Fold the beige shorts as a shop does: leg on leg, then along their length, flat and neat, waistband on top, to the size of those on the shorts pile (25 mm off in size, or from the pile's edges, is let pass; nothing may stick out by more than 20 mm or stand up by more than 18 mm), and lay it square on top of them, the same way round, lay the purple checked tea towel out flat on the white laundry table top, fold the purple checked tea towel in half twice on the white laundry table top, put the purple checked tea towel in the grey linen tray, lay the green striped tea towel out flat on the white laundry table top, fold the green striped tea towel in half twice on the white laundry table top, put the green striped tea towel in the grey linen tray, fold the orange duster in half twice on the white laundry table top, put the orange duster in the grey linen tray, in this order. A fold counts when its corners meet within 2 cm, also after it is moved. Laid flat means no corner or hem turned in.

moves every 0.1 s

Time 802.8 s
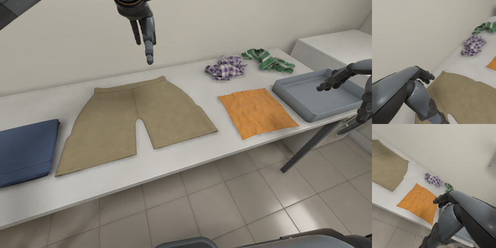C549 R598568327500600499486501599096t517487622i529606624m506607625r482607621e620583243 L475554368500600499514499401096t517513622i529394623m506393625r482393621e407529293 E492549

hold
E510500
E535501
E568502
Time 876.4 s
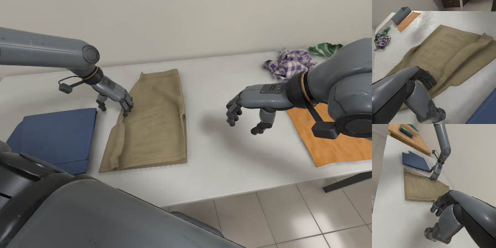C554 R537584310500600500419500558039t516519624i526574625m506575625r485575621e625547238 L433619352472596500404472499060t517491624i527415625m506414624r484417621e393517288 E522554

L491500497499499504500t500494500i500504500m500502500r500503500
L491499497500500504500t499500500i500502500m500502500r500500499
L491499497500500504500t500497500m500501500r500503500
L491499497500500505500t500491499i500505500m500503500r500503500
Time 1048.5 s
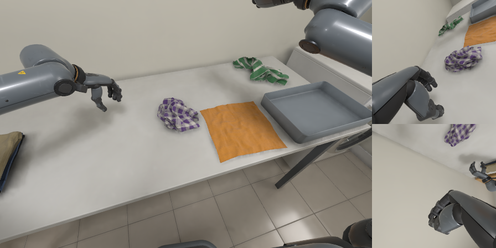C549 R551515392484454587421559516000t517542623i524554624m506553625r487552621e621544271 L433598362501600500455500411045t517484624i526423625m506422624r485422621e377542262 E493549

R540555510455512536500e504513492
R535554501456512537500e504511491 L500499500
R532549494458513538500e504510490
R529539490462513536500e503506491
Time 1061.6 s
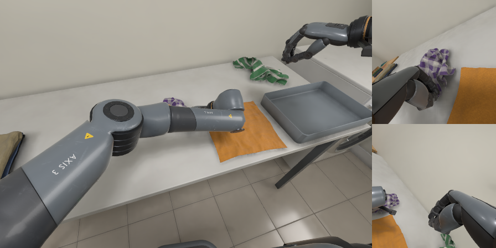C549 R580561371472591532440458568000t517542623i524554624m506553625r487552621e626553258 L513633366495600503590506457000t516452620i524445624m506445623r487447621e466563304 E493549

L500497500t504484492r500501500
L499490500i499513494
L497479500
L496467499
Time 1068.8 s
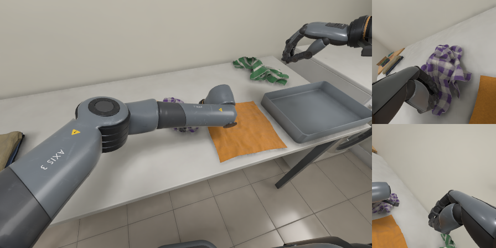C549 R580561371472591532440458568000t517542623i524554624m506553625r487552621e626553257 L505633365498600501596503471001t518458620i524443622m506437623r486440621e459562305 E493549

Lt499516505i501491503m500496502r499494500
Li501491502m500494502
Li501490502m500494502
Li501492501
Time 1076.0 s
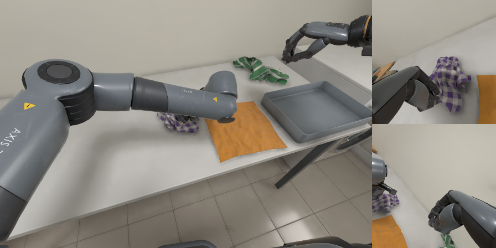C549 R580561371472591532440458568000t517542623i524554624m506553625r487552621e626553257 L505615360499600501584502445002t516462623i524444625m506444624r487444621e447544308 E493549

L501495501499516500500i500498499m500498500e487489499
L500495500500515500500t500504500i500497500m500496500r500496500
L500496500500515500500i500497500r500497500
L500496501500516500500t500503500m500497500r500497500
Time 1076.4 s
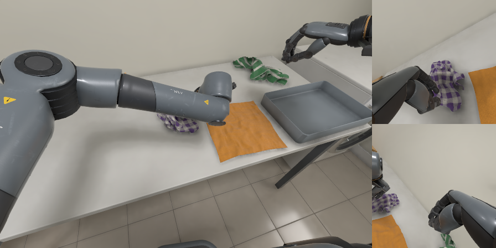C549 R580561371472591532440458568000t517542623i524554624m506553625r487552621e626553257 L505613360499600501568502427009t517466623i525441624m506440624r486440621e442541308 E493549

L500497502500516500500t500503500i500497500m500497500r500497500
L501497501499516499500m500498500r500498500
L501497501499516499500t500502500i500497500m500498500r500498500
L501498501500515500500
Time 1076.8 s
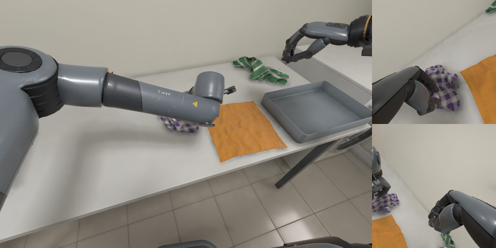C549 R580561371472591532440458568000t517542623i524554624m506553625r487552621e626553257 L506612361500600500548501412015t517469623i525438624m506438624r486437621e435539307 E493549

L501498501500516500500t500502500i500498500m500498500r500498500e487493497
L501498501500516500500
L501499500500515500500t500502500i500498500m500498500r500498500
L500500500499515499500
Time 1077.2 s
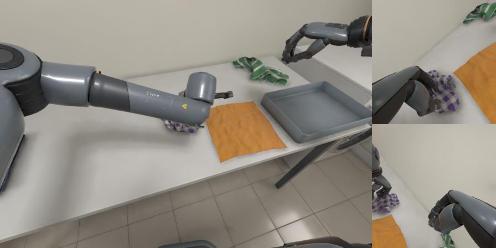C549 R580561371472591532440458568000t517542623i524554624m506553625r487552621e626553257 L506611361499600501525501403018t516471623i525436624m506436624r486435621e430537306 E493549

L500499501499516499500t500502500i500498500m500498500r500498500
L501500501500516500500
L502500501500516500500t500502500i500498500m500498500r500498500
L502500501500516500500e491497497
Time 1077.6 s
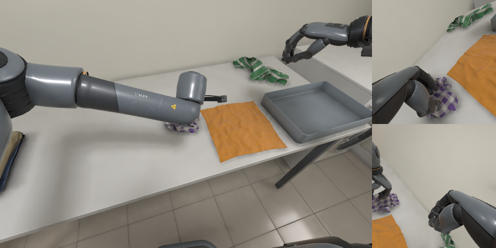C549 R580561371472591532440458568000t517542623i524554624m506553625r487552621e626553257 L507611362500600500501500400022t516472623i525434624m506434624r486433621e425537304 E493549

L502501501500516500500t500502500m500498500r500498500
L502501501500515500500m500499500r500499500
L502501501500515500500t500502500i500499500m500498500r500498500
L502501501500516500500m500499500r500499500
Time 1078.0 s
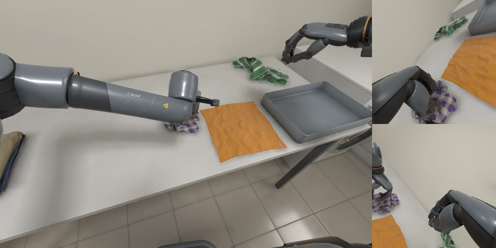C549 R580561371472591532440458568000t517542623i524554624m506553625r487552621e626553257 L508612362499600500480500402025t516474623i525433624m506432624r486432621e422537303 E493549

L503502501500516499500t500502500i500498500m500498500r500498500
L503502501500515499500m500499500r500499500
L503502502500515500500t501502500i500498500m500498500r500499500e497496498
L503502502500516500500m500499500r500499500
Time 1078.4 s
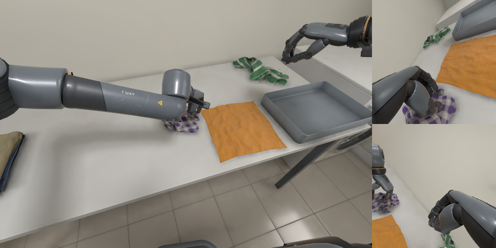C549 R580561371472591532440458568000t517542623i524554624m506553625r487552621e626553257 L509612363500600500457500410029t516476623i526431624m506430624r485430621e420537303 E493549

L503502501500516500500t500502500i500498500m500499500r500498500
L503503501500516500500m500499500
L502504501500516500500t500502500i500498500m500498500
L503504501499516500500r500499500
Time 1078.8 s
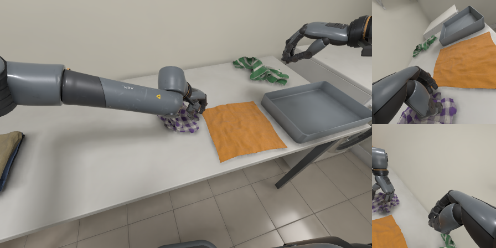C549 R580561371472591532440458568000t517542623i524554624m506553625r487552621e626553257 L511614363500600500434500425033t517478623i526429624m506429625r485428621e420536302 E493549

L502505501499516500500r500499500
L502505500500516500500i500499500m500499500r500499500
L502505500500516501500t500502500i500499500m500499500r500498500
L502505500500516501500i500499500m500499500
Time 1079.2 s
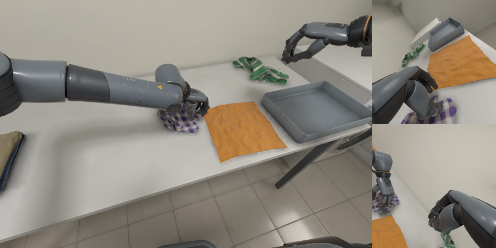C549 R580561371472591532440458568000t517542623i524554624m506553625r487552621e626553257 L512616363500600500419500441035t517479623i526428624m506427625r485427621e422536303 E493549

L501506500500516500500i500498500m500499500
L500508500500516500500i500499500m500499500
L499512500500516500500
L499519500500514500500e504522503
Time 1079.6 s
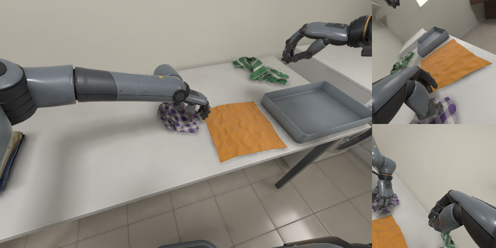C549 R580561371472591532440458568000t517542623i524554624m506553625r487552621e626553257 L512619364500600500407500462038t517480623i526426624m506426625r485426621e422543304 E493549

L499526500500512499500e505523503
L500524500500510499500
L500517500501507500500
L500508499
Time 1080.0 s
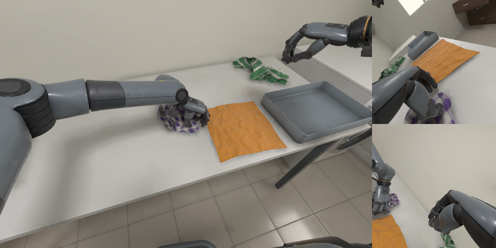C549 R580561371472591532440458568000t517542623i524554624m506553625r487552621e626553257 L512629364501600500402501479038t517480623i526426624m506426625r485426621e425552305 E493549

L499502499500501500500
hold
L500500500
hold
L500501501
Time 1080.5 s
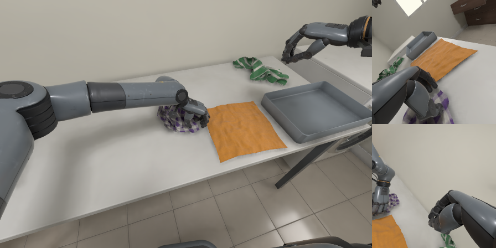C549 R580561371472591532440458568000t517542623i524554624m506553625r487552621e626553257 L512630363501600500402501480038t517480623i526426624m506426625r485426621e425553305 E493549

L500502500
L500503500
L500503500
L500503500
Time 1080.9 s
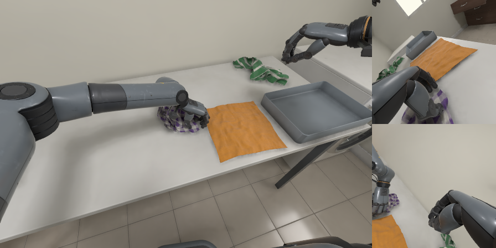C549 R580561371472591532440458568000t517542623i524554624m506553625r487552621e626553257 L512631364501600500402501480038t517480623i526426624m506426625r485426621e425553305 E493549

L500503500
L500503500
L500503499
L500504499
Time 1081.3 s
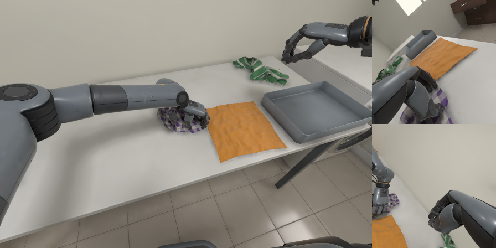C549 R580561371472591532440458568000t517542623i524554624m506553625r487552621e626553257 L512633364501600500402501480038t517480623i526426624m506426625r485426621e425554305 E493549

L499504500
L499504500
Lt500501501
hold
hold
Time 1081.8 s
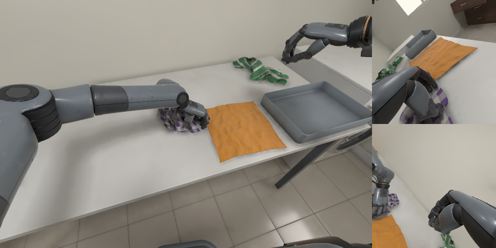C549 R580561371472591532440458568000t517542623i524554624m506553625r487552621e626553258 L512633364501600500402501480038t517480624i526426624m506426625r485426621e426554306 E493549

hold
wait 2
L499504499500500500500
L499504499500500501500t499501500
L499504500499500501500
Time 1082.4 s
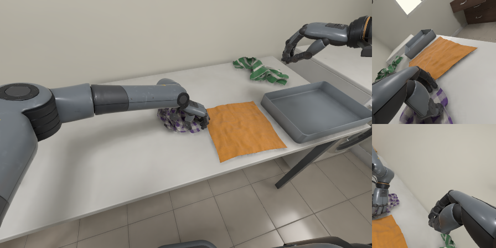C549 R580561371472591532440458568000t517542623i524554624m506553625r487552621e626553258 L512633364500600500402500480038t517480624i526426624m506426625r485426621e426554306 E493549

hold
Lt500502500
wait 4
Lm500499500
Lt500499500m500501500r500504500
Lt501493499i500503500m500502500r500505500
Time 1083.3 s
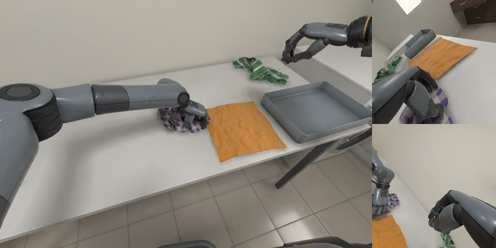C549 R580561371472591532440458568000t517542623i524554624m506553625r487552621e626553258 L512633364500600500402500480038t517481623i526426624m506426624r485426621e426554306 E493549

Lt501488498i500506499m500504499
Lt501486497i499507499m500504499r500503500
Lt501484496i499510498m500505498r500503500
Lt501489498m500505500r500503500
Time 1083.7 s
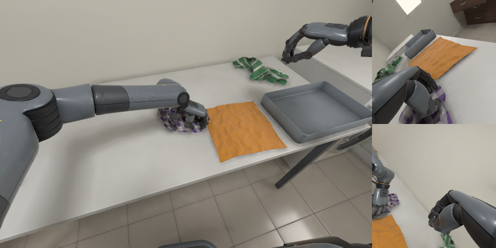C549 R580561371472591532440458568000t517542623i524554624m506553625r487552621e626553257 L512633364500600500402500480022t518469621i526430624m506430624r485431621e426554306 E493549

L499503500t501490498i499508499m500505500r500503500
L499503500t500495499m500504500r500503500
Lt500499500m500503500r500504500
L499504499t499504502i500500501r500505500
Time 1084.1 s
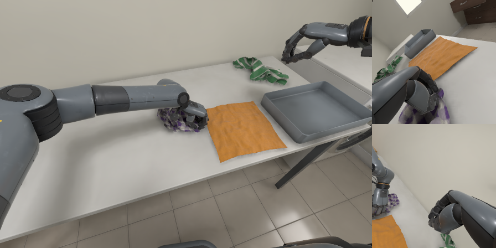C549 R580561371472591532440458568000t517542623i524554624m506553625r487552621e626553257 L512633364500600500402500480004t518458619i525439622m506436623r486435621e426555306 E493549

Lt499506503i500499501m500501501
Lt499507503i500497502m500500501r500503500
Lr500501500
Lt500507502i500496502m500499501r500498500
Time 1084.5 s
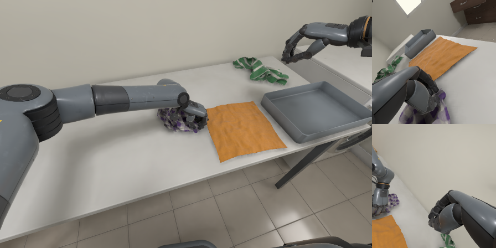C549 R580561371472591532440458568000t517542623i524554624m506553625r487552621e626553258 L513633364500600500402500480009t517463622i525439623m506436624r486439621e426554306 E493549

Lt499507502m500500501r500497500
Lt499508502
Lt499504501i500497501m500499500r500502500
L499504500t500497500i500501500m500501500r500505500
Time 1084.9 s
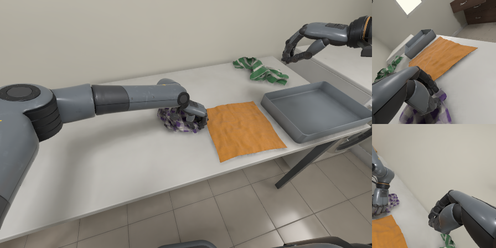C549 R580561371472591532440458568000t517542623i524554624m506553625r487552621e626553258 L513633364500600500402500480013t517467623i525439624m506436624r486438621e426554306 E493549

Lt501492498i500504499m500502499
Lt501490497i500505499m500503499
Lt501486495i499508497m500505498
Lt501489496r500501500
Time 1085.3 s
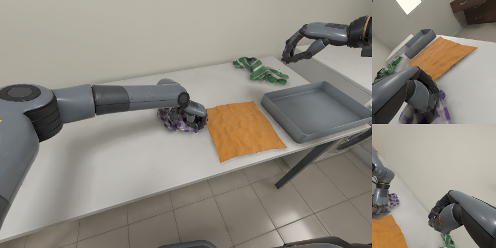C549 R580561371472591532440458568000t517542623i524554624m506553625r487552621e626553257 L513633364500600500402500480001t518458620i524442623m506439623r486442621e426554306 E493549

Lt502485494i499509497m500505499
Lt502484493i499511496
L499504499m500504499r500501500
Lr500502500
Lt502484493i499513496m500504499
Lm500504498
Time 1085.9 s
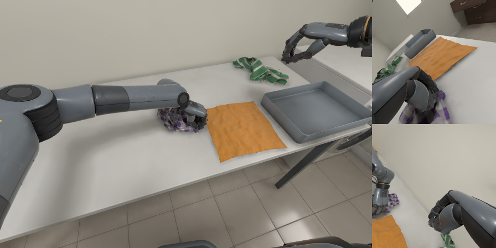C549 R580561371472591532440458568000t517542623i524554624m506553625r487552621e626553258 L513633364500600500402500480000t517456620i525442623m506443623r487444621e426555306 E493549

Lt503483492r500501500
Lt503482492i499514495m500505498r500502500
hold
L499504499
Lm500506498
Lt503481491
Lr500501500
Li499515494
hold
L499500500500500500500
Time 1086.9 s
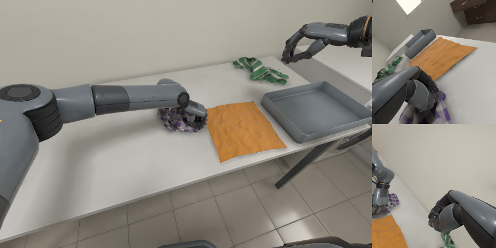C549 R580561371472591532440458568000t517542623i524554624m506553625r487552621e626553258 L513633364500600500402500480000t517455621i524443624m506443624r487447621e426554306 E493549

L498499500
L498495500
L498489500
L499486500
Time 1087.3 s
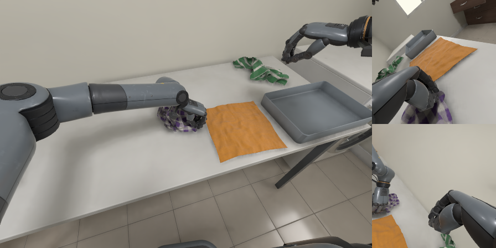C549 R580561371472591532440458568000t517542623i524554624m506553625r487552621e626553257 L512631364500600500402500480000t517455621i524443624m506443624r487447621e425553305 E493549

L499486500
L498486501
L498486501
L498486500
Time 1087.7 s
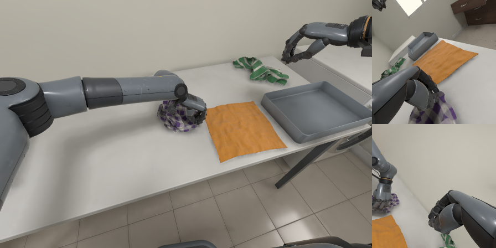C549 R580561371472591532440458568000t517542623i524554624m506553625r487552621e626553257 L511625364500600500402500480000t517455621i524443624m506443624r487447621e423550305 E493549

L499488500
L499490500
L499493500
L499496501
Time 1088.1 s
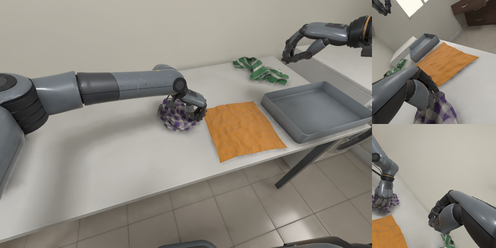C549 R580561371472591532440458568000t517542623i524554624m506553625r487552621e626553257 L511620364500600500402500480000t517455621i524443624m506443624r487447621e422548305 E493549

hold
hold
hold
L497492500500499501500e499492500
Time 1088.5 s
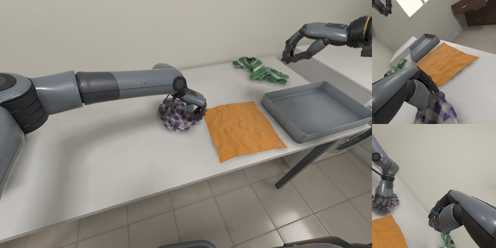C549 R580561371472591532440458568000t517542623i524554624m506553625r487552621e626553257 L510620364500600500402500480000t517455621i524443624m506443624r487447621e422548304 E493549

L494483501500498501500e496485498
L490474503500497500500
L487469503500496500500
L486465503500495500500
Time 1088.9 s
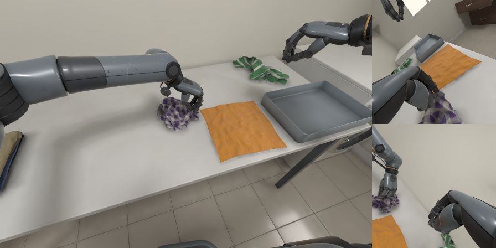C549 R580561371472591532440458568000t517542623i524554624m506553625r487552621e626552257 L506607366499600500403499475000t517455621i524443624m506443624r487447621e419541303 E493549

L485466503500496500500
L484466503500496500500e488482492
L483468502499496500500e489480491
L483468501500496500500e488483490
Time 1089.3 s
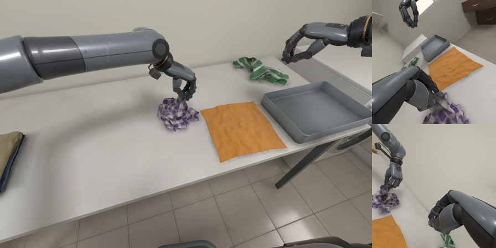C549 R580561371472591532440458568000t517542623i524554624m506553625r487552621e626553257 L499593367500600500405499469000t517455621i524443624m506443624r487447621e413534299 E493549

L483469499500495500500e488485490
L483468498500495500500
L482469498500496499500
L481470497501496498500
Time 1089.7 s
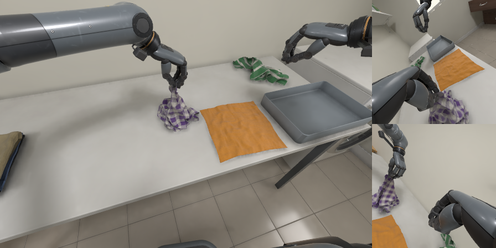C549 R580561371472591532440458568000t517542623i524554624m506553625r487552621e626553257 L491579366501600501407501462000t517455621i524443624m506443624r487447621e407528294 E493549

L480470497502496497500
L480471495502496497500
L479471495502496496500e484490483
L479472495501496496500e485490482
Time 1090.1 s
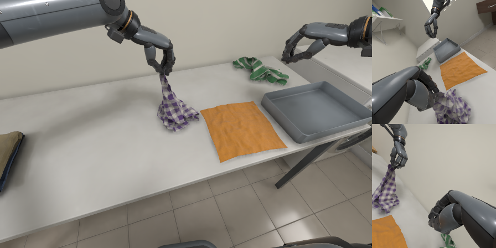C549 R580561371472591532440458568000t517542623i524554624m506553625r487552621e626553257 L483568365505600504410506457000t517455621i524443624m506443624r487447621e400524287 E493549

L478471495501496497500
L477472495502496497500
L476472494502496496500
L475473493502496496500
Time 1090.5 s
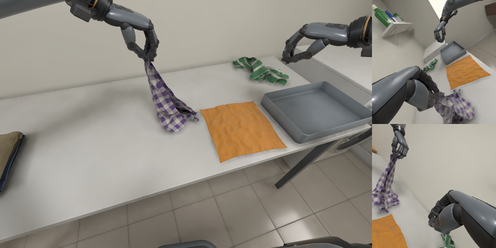C549 R580561371472591532440458568000t517542623i524554624m506553625r487552621e626553257 L473555362511599507413513452000t517455621i524443624m506443624r487447621e393521279 E493549

L475474493502496497500
L475474493502496497500
L474474493501496497500e490495480
L473475492501496497500e490495479
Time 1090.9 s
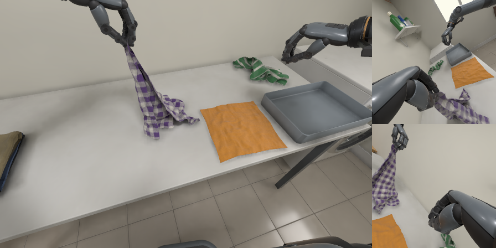C549 R580561371472591532440458568000t517542623i524554624m506553625r487552621e626553257 L461542359516598511418519446000t517455621i524443624m506443624r487447621e387520270 E493549

L473474492502496496500e490498480
L474477492502497497500e492499482
L477482493501497498500e494499485
L484486495501498498500e496499489
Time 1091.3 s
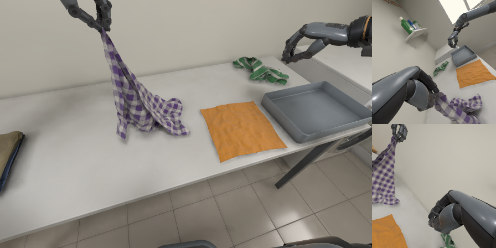C549 R580561371472591532440458568000t517542623i524554624m506553625r487552621e626553257 L450533356519597515422524443000t517455621i524443624m506443624r487447621e384519262 E493549

L489491497501499498500
L495495498500499499500
hold
L500500500
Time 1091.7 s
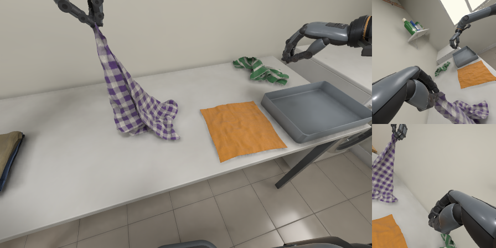C549 R580561371472591532440458568000t517542623i524554624m506553625r487552621e626553257 L448531356521597515423526442000t517455621i524443624m506443624r487447621e383519259 E493549

hold
hold
hold
hold
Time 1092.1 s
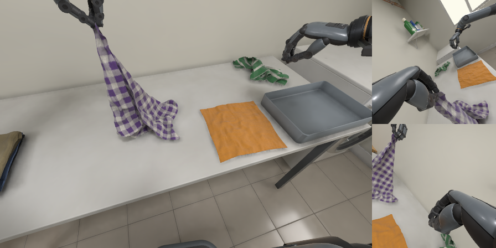C549 R580561371472591532440458568000t517542623i524554624m506553625r487552621e626553257 L448531356521597515423526442000t517455621i524443624m506443624r487447621e383519259 E493549

hold
hold
R500499500 L500499500
R500496500e500496500 L500496500e500495500
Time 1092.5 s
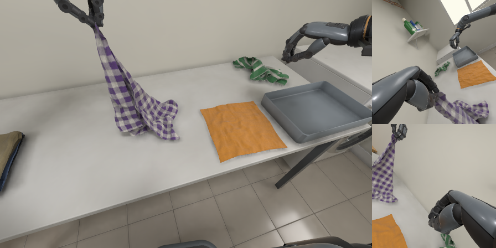C549 R580561371472591532440458568000t517542623i524554624m506553625r487552621e626553257 L448531356521597515422525442000t517455621i524443624m506443624r487447621e383519260 E493549

R500491500e500491500 L500491500e500490500
R500487499e500486500 L500486499e500486500
R500483499e500483500 L500482499e500483500
R500478500e500480500 L500478500e500481501
